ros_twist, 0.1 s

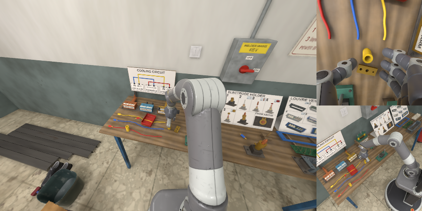R 628 39 85, 9 -3 -100, 96 -27 9, 53, tips 0 -40 175, 30 37 178, 0 37 178, -30 37 178. Base. Camera 26 154 746, 78 -2 -63, -3 -100 0

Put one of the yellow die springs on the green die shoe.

twist: {linear: {x: -0.001, y: 0.000, z: -0.089}, angular: {x: 0.00, y: 0.00, z: 0.00}}
gripper: {position: 0.047}
thumb: {thumb_x: 0.000, thumb_y: 0.013, thumb_z: 0.000}
index: {index_x: 0.000, index_y: -0.018, index_z: 0.000}
middle: {middle_x: 0.000, middle_y: -0.014, middle_z: 0.000}
ring: {ring_x: 0.000, ring_y: -0.014, ring_z: 0.000}
cmd_vel: {linear: {x: 0.000, y: 0.000}, angular: {z: 0.00}}
